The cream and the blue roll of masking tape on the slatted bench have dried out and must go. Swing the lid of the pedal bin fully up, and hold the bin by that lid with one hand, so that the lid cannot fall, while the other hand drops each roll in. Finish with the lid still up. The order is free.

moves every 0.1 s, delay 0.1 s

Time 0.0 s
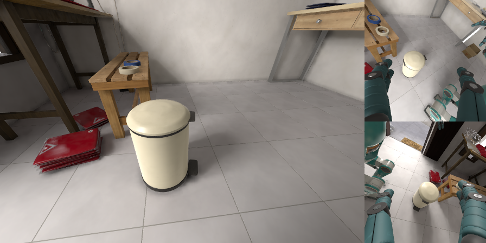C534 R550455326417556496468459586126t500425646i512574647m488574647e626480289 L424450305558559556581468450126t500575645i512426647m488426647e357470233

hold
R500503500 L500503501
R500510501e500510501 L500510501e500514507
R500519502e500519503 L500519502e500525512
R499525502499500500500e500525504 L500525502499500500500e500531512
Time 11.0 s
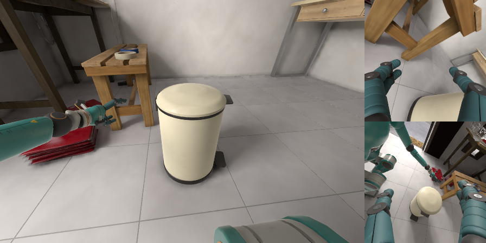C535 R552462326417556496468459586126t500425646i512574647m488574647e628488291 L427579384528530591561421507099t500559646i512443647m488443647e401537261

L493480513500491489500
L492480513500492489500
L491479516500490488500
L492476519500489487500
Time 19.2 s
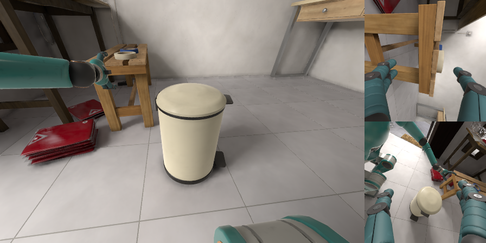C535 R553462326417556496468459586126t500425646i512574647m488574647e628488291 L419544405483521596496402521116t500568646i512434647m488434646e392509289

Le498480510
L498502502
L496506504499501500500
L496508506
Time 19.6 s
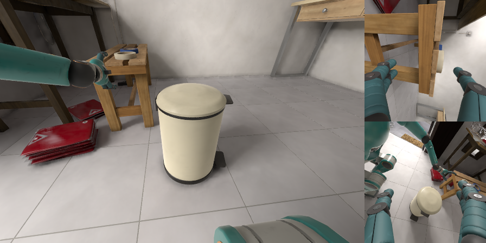C535 R553462326417556496468459586126t500425646i512574647m488574647e628488291 L419545406484521596496402521116t500568646i512434647m488434646e392502292

L496507507498501500500
L496508508
L495508508499501500500
L495508508499501500500
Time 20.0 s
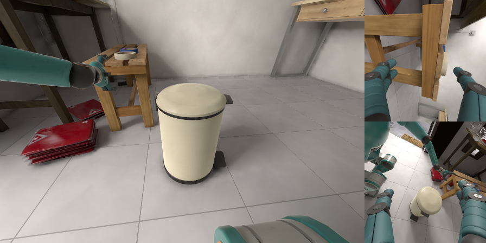C535 R553462326417556496468459586126t500425646i512574647m488574647e628488291 L417548408485523596497403523116t500568646i512434647m488434646e393503293

L495506510
L496504516
L495502521499500500500
L495501524
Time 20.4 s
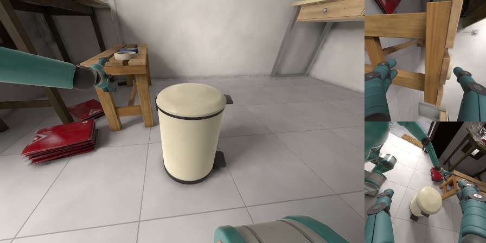C535 R553462326417556496468459586126t500425646i512574647m488574647e628488291 L415551414486524596497403524116t500568646i512434647m488434646e399504297

L495500525
L495500526
L495499526
L496499520
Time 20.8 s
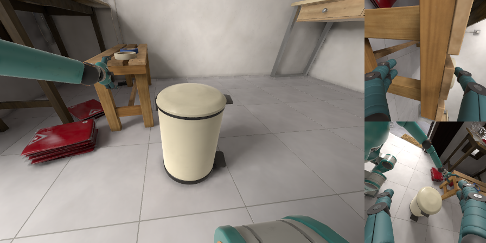C535 R553462326417556496468459586126t500425646i512574647m488574647e628488291 L412551426486524596497403524116t500568646i512434647m488434646e413505304

L497500513500500500500
L498501510
L498500507e538497510
Le523498506
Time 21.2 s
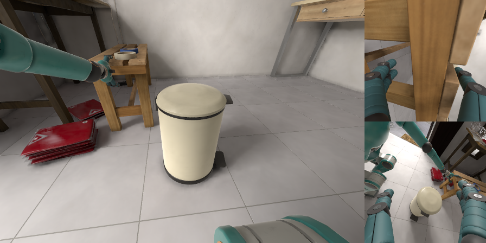C535 R553462326417556496468459586126t500425646i512574647m488574647e628488291 L412551431486524596496403524116t500568646i512434647m488434646e428504308

hold
hold
Lt500492500i500507500m500508501
Lt500487500i500511500m500513501
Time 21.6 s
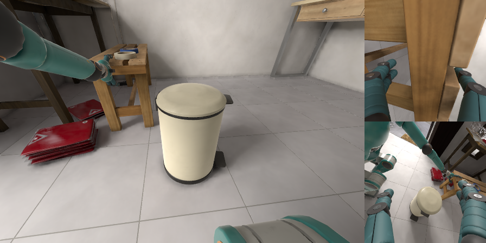C535 R553462326417556496468459586126t500425646i512574647m488574647e628488291 L411551432486524596496403524116t500567646i512434647m488434646e429504309

Li500511500m500512500
Lt500495500i500511500m500511500
Lt500507500i500511500m500511500
Li500511500m500511500
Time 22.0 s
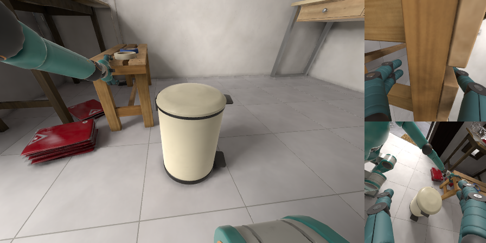C535 R553462326417556496468459586126t500425646i512574647m488574647e628488291 L411550432486524596496403524093t500559646i512448647m488449647e429504309

Li500511500m500511500
Li500511500m500511500
Li500511500m500512500
Li500512500m500512500
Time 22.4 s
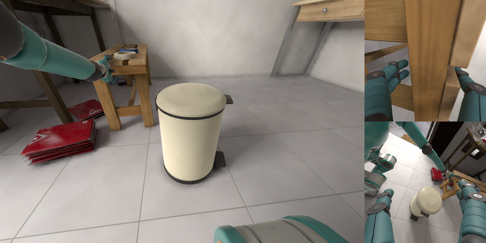C535 R553462326417556496468459586126t500425646i512574647m488574647e628488291 L411551432486524596496403524086t500565646i512461647m488462647e429504309

Li500512500m500512500
Li500513500m500513500
Li500513500m500513500
Li500513500m500513500
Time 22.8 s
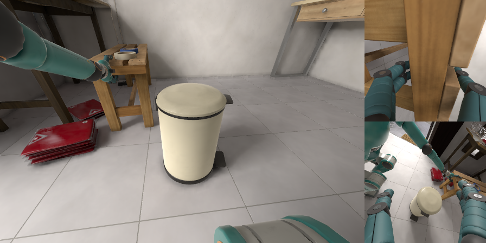C535 R553462326417556496468459586126t500425646i512574647m488574647e628488291 L411551432486524596496403524072t500566646i512476647m488477647e429504309

Lt500493500i500504499m500503499
Lt500476500i500507497m500507497
Lt500466498i500512494m500513494
Lt500461496i500519492m500520491
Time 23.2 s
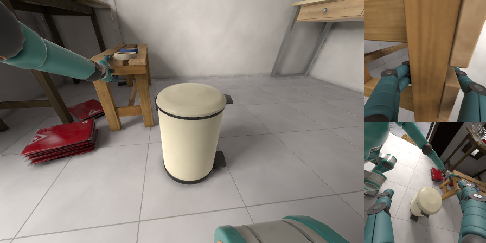C535 R553462326417556496468459586126t500425646i512574647m488574647e628488291 L411551432486524596496403524058t500559646i512484646m488484646e429504309

Lt500466496i500520491m500522490
Lm500523490
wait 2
L501505497e487502496
L502504495e473504492
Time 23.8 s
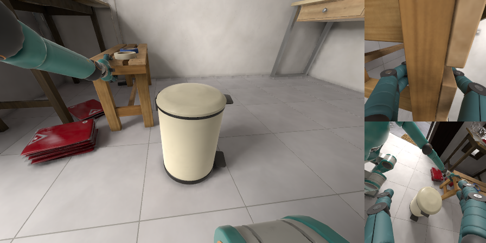C535 R553462326417556496468459586126t500425646i512574647m488574647e628488291 L411550432486523596497403523053t500554645i512483646m488483647e427504309

L504504491t500466496i500519492m500521491e467509487
L503500488e466513483
L504498484e464512481
L504498479
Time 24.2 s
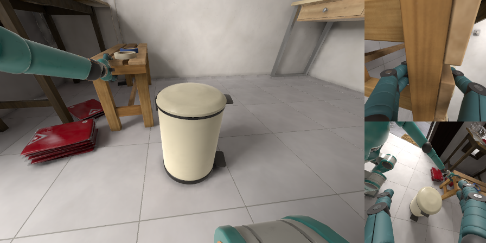C535 R553462326417556495468459586126t500425646i512574647m488574647e629488291 L411549430486524596496403524054t500551645i512480648m488480649e416507304

L505499474
L506500472
L506500470
L507500469
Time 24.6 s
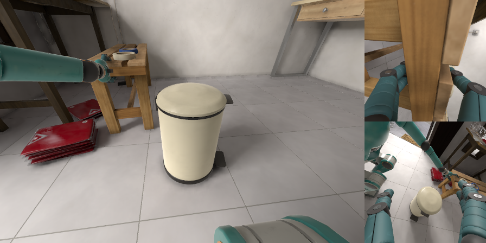C535 R553462326417556495468459586126t500425646i512574647m488574647e629488291 L413549423486524596497403523054t500551645i512479648m488479649e406509298

L507500468
L507500467
L507500467
L508500468
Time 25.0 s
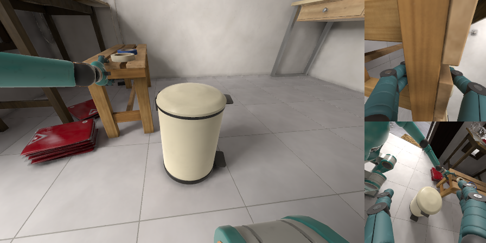C535 R553462326417556495468459586126t500425646i512574647m488574647e629488291 L415549412486524596497403523054t500551645i512479648m488479649e395510290

L508500468
L508500467
L508500466
L508500467
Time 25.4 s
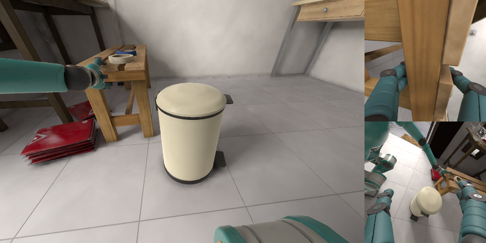C535 R553462326417556495468459586126t500425646i512574647m488574647e629488291 L416549403486524596497403523054t500551645i512479648m488479649e391511285

L508500467499500499500
L508500467
L508500466
L508500466
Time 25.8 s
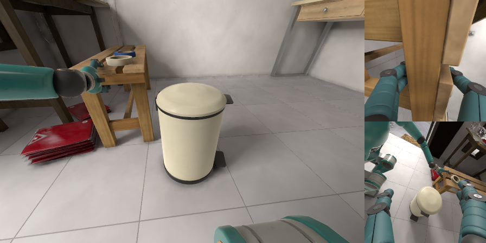C535 R553462326417556496468459586126t500425646i512574647m488574647e628488291 L418549393485524596497403523054t500551645i512479648m488479649e386511279

L508500466
L509500466
L509500467
L508500467
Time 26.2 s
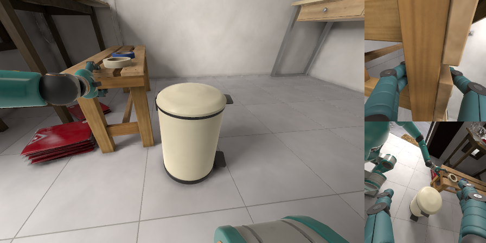C535 R553462326417556496468459586126t500425646i512574647m488574647e628488291 L421549381485524596497403523054t500551645i512479648m488479649e381512272

L508500469
L507500471e492497489
L507500475
L506500477
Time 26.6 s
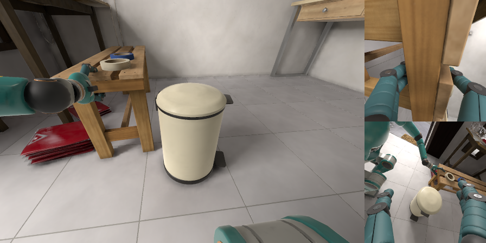C535 R553462326417556496468459586126t500425646i512574647m488574647e629488291 L422549372485524596497403523054t500551645i512479648m488479649e379511268

L506500480
L506500483t500477498i500518492m500519492
L505499487t500492500i500506498m500507498
L504498490t500501500i500499500m500499500
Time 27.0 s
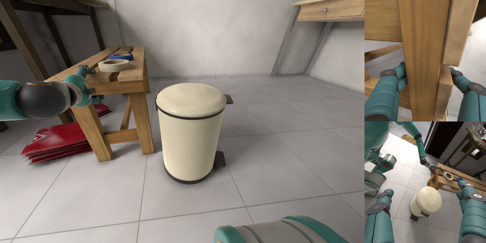C535 R553462326417556496468459586126t500425646i512574647m488574647e628488291 L423549369485524596497403523054t500551645i512479649m488479649e378512267

L503498492t500502500i500498500m500498500
L502497496500500500500t500503500i500498499m500498499
L500497501t500504500i500498499m500497499
L500497502t500510500i500483497m500483497
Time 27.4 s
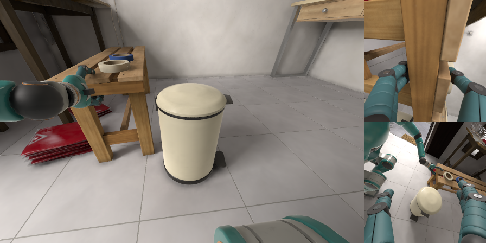C535 R553462326417556496468459586126t500425646i512574647m488574647e628488291 L424549367486524596497403524061t500553645i512475649m488475649e377511266

L500497502t500513500i500468496m500468496
L500497502i500472497m500473497
L499498502t500503500i500486499m500487499
L499498501m500497500
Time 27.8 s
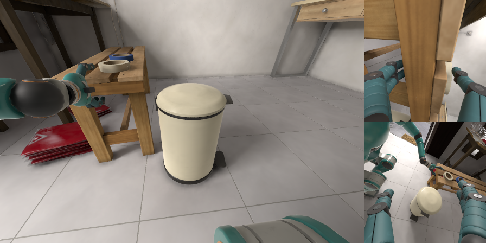C535 R553462326417556496468459586126t500425646i512574647m488574647e628488291 L424547368486524596497403524099t500565645i512449646m488449646e377511267

Lt500495500i500501501m500501501
Lt500494500
Lt500494500i500501500
Lt500494500i500501500
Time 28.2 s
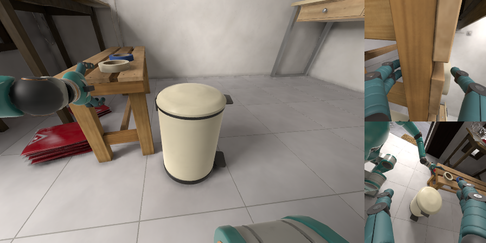C535 R553462326417556496468459586126t500425646i512574647m488574647e628488291 L424547368486524596497403524096t500560645i512446647m488447647e377511267

Lt500494500
Lt500496500
L501500499t500504500i500494500m500494500
L502500491t500506500
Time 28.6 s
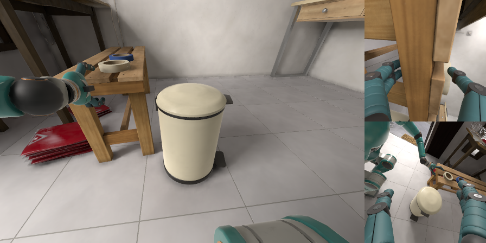C535 R553462326417556496468459586126t500425646i512574647m488574647e628488291 L424547368485524596497403524090t500555645i512447647m488447647e377511267

L503499480
L504498469
L505498462t500502500i500498500m500497500
L505499463500501499500t500510500i500490500m500489500
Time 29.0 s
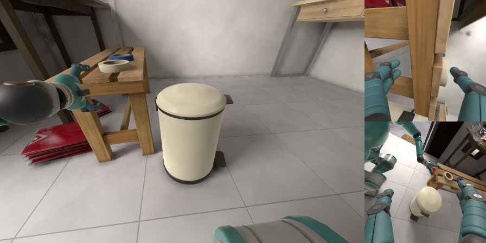C535 R553462326417556496468459586126t500425646i512574647m488574647e628488291 L426546355486524596497403524102t500561645i512441647m488441647e374510261

L504499468499504499500t500509501i500488500m500488500e489490485
L502498477498508498500i500490500m500490500
L500498485498512498500t500505500i500495500
L500498489497515498500m500499500
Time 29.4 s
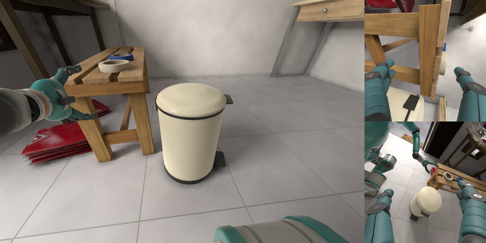C535 R553462326417556496468459586126t500425646i512574647m488574647e628488291 L427545345497527596497404527125t500570646i512428647m488428647e368503254

L500497490496518497500
L500495492496519498500
L501493493497519499500
L502491494497519500500
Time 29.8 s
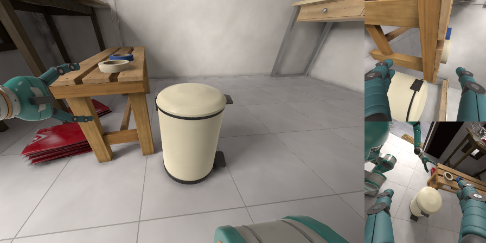C535 R553462326417556496468459586126t500425646i512574647m488574647e628488291 L428544341520531593501405531126t500573646i512428647m488428647e363492250

L503489496497519502500
L504486499498519503500
L504485501499519504500
L504483503499518506500
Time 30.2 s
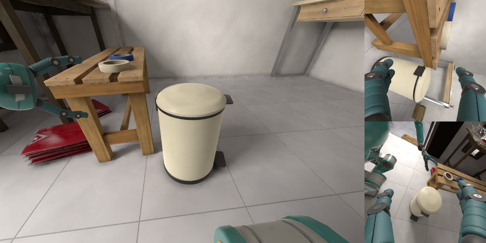C535 R553462326417556496468459586126t500425646i512574647m488574647e628488291 L430538340547535581515406532126t500573646i512428647m488428647e360477246

L506480506499517508500
L507477510500517510500
L508477512500515511500
L507481512501512510500
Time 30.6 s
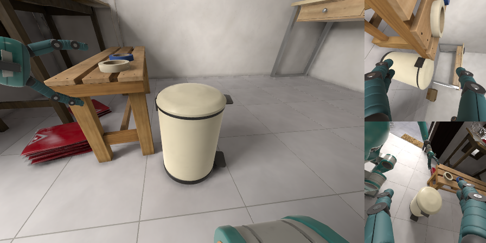C535 R553462326417556496468459586126t500425646i512574647m488574647e628488291 L433529343560543568535410527126t500573646i512428647m488428647e360470249

L506483512501509510500
L505487510500507509500
L505485512501506509500
L506482516501507513500
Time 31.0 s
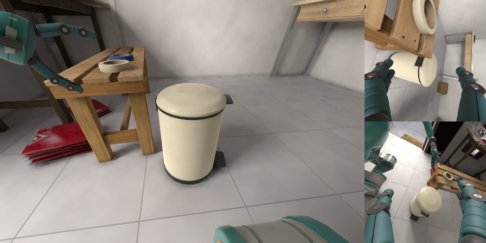C535 R553462326417556496468459586126t500425646i512574647m488574647e628488291 L435523347561550561548415522126t500573646i512428647m488428647e361465254

L507479522501507516500
L507480524501506518500
L506483524501505519500
L505485524501504519500
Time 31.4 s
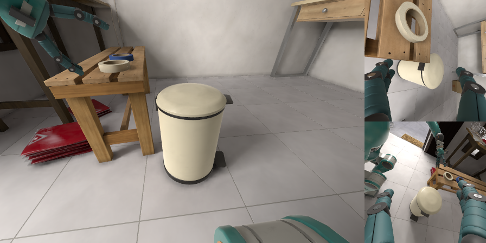C535 R553462326417556496468459586126t500425646i512574647m488574647e628488291 L438514358551565556572432514126t500573646i512428647m488428647e365464266

L504489524500502519500
L504492524500501519500
L503495524500500519500
L502499523500499519500
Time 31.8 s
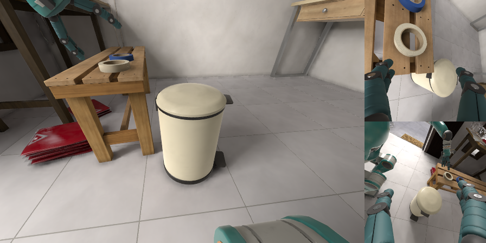C535 R553462326417556496468459586126t500425646i512574647m488574647e628488291 L439511368532577555588455512126t500573646i512428647m488428647e372464280

L501503523500498519500
L500507522500498519500
L499510522499497519500
L498514521499496518500
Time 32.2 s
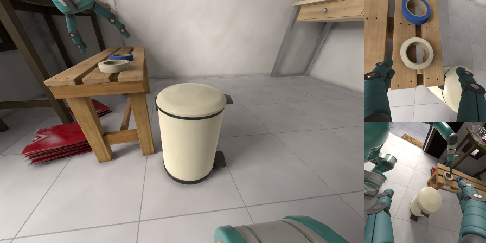C535 R553462326417556496468459586126t500425646i512574647m488574647e628488291 L439514378507584554597482515126t500573646i512428647m488428647e382464293

L497515518499496516500
L497513513500497513500
L498509508500498508500e512500510
Le505498504
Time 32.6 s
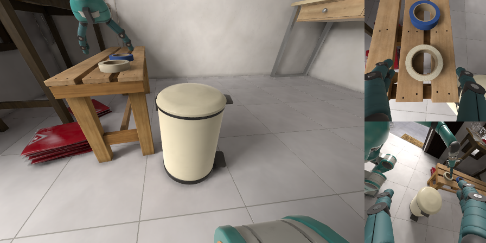C535 R553462326417556496468459586126t500425646i512574647m488574647e628488291 L437520384489584553598501519126t500573646i512428647m488428647e391465301

hold
L500500500500500500500
hold
L500502501
L499505502
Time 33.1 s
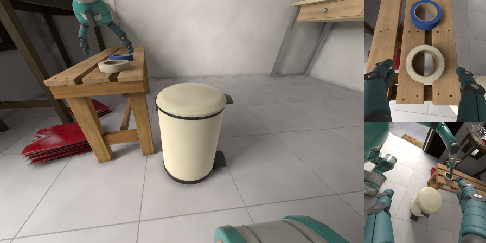C535 R553462326417556496468459586126t500425646i512574647m488574647e628488291 L437520384488584553598501520126t500573646i512428647m488428647e391465301

L499511504
L499516506
L499519508
L498519508
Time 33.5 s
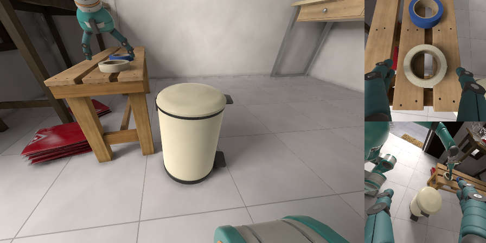C535 R553462326417556496468459586126t500425646i512574647m488574647e628488291 L437526387488584553598501520126t500573646i512428647m488428647e392468302

L498518507t500493500i500507500m500506500
L499514506t500488500i500512500m500512500
L499510504t500489500i500511500m500511500
Lt500492500i500504500m500504500
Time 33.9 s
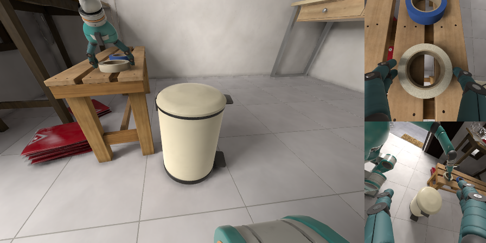C535 R553462326417556496468459586126t500425646i512574647m488574647e628488291 L436533389488584553598501520107t500563646i512439647m488439647e394472303

L500501501500500501500t500497500i500504500m500504500
Lt500498502i500506501m500505501
L500500500t500487503i500516502m500515502
Lt500473502i500524501m500522501
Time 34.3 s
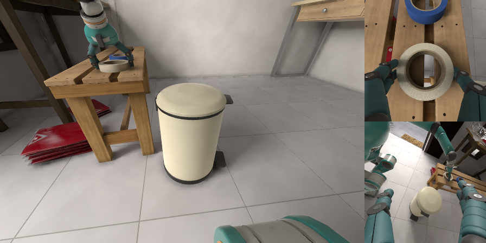C535 R553462326417556496468459586126t500425646i512574647m488574647e628488291 L436533390488584553598502520104t500562646i512440647m488441647e394472303

Lt500471501
Lt500468499i500525499m500523499
hold
Li500525500m500524500
hold
L500492500
L500482500
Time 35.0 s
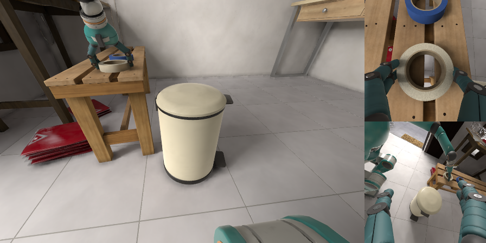C535 R553462326417556496468459586126t500425646i512574647m488574647e628488291 L436533389488584553598502520100t500560646i512442647m488443647e394472303

L501474494500502500500
L503471486498505500500
L507474473497509500500
L511481460495513499500e479483482
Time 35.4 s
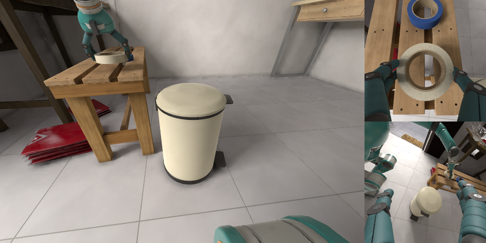C535 R553462326417556496468459586126t500425646i512574647m488574647e628488291 L437522385491585552599502515100t500560646i512442647m488443647e390466300

L512489453494516499500
L512494451493518499500
L513501452493518499500
L513508454493518499500
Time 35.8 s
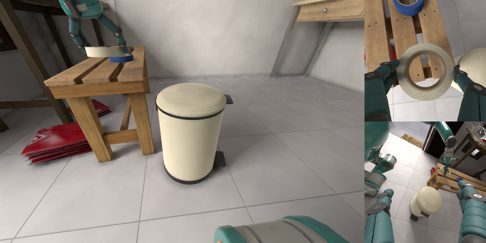C535 R553462326417556496468459586126t500425646i512574647m488574647e628488291 L442518365504589546600501490100t500560646i512442647m488443647e381462291

L513515455493518498500
L513521457493518497500e489503486
L513528459494518497500e491506488
L514534462495518497500e493510491
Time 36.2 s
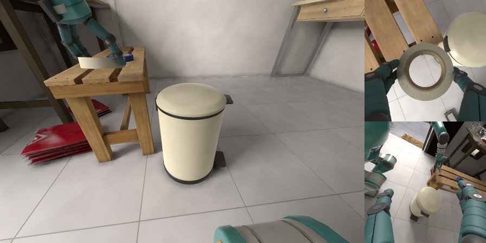C535 R553462326417556496468459586126t500425646i512574647m488574647e628488291 L449525346517592535593496464100t500560646i512442647m488443647e376463285

L514538465495517497500
L514540468496516497500
L514543471497515497500
L515545474498514497500
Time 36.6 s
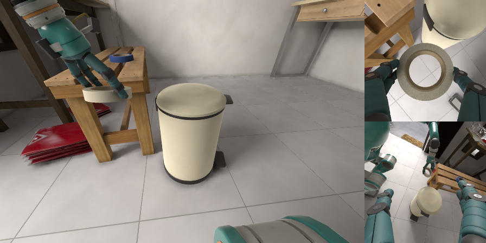C535 R553462326417556496468459586126t500425646i512574647m488574647e628488291 L455542330528593523581490442100t500560646i512442647m488443647e374472283

L515546477499513497500
L515546479500513497500e505525503
L515547480500512497500e508527504
L516547482501511497500e510530504
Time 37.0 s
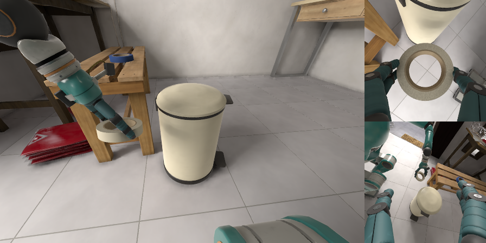C535 R553462326417556496468459586126t500425646i512574647m488574647e628488291 L461560321535592516569486429100t500560646i512442647m488443647e376480284

L517548483502511497500e512532503
L518547485503511497500e514532503
L519548486503510497500
L520549486503510497500
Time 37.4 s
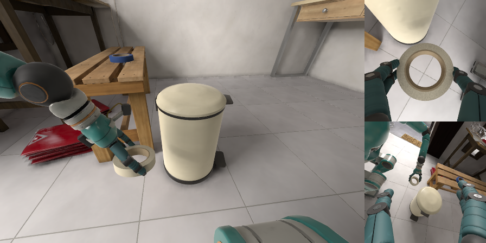C535 R553462326417556496468459586126t500425646i512574647m488574647e628488291 L470583313543590512554485417100t500560646i512442647m488443647e383498286

L521548487504510497500
L522547488506510498500
L523546490507509498500
L524546490507509498500
